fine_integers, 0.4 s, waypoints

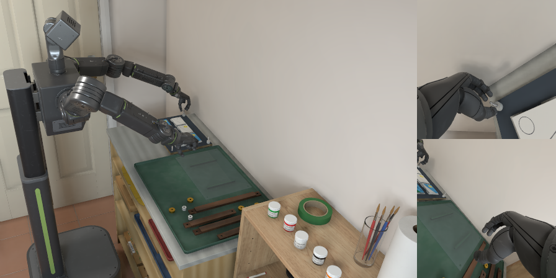R 448 -429 1084, 28 5 -96, 93 22 29, 39, tips 13 13 105, 20 63 106, 5 65 105, -8 34 55, -18 33 50. L 722 232 898, 0 0 -100, -98 -19 0, 20, tips 13 -22 105, 20 -54 105, 5 -54 106, -8 -36 47, -18 -35 43. Base. Camera -142 -1697 2000, 40 75 -52, 90 -44 6
44813,-42860,108437,18169,23020,3277,3898,1277,1268,10460,1977,6318,10566,518,6536,10536,-811,3363,5535,-1801,3282,5023,72175,23187,89780,-24172,19976,-2,1983,1269,-2152,10515,2030,-5385,10527,509,-5405,10559,-822,-3613,4727,-1843,-3484,4316,0,0,0

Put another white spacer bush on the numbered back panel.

42137,-47909,95355,12112,28752,743,2451,1277,2242,10360,1975,5584,10462,517,5877,10435,-812,3365,5518,-1783,3284,5019,66321,26767,98052,-23345,19831,-991,2847,1269,-1853,10415,2023,-5913,10523,507,-6004,10553,-816,-3602,5328,-1851,-3422,4773,-8,-32,0
